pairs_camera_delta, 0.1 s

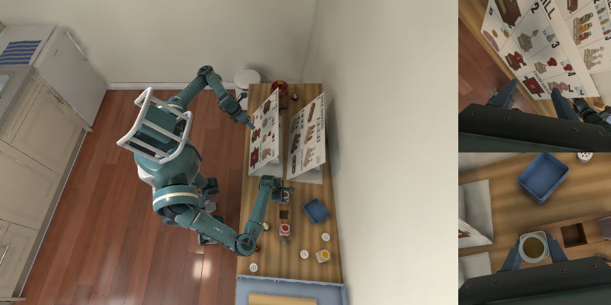R 285 228 1339, 51 45 73, -9 87 -48, 45. L 95 -145 1317, 52 41 75, 53 53 -66, 70. Base. Camera 2192, -10 -48 -87

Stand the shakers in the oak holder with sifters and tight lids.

R: position x=+0 y=+2 z=+4 grip=-10 | L: position x=+0 y=+0 z=+0 | base forward=+0 left=+0 turn_left=+0.0
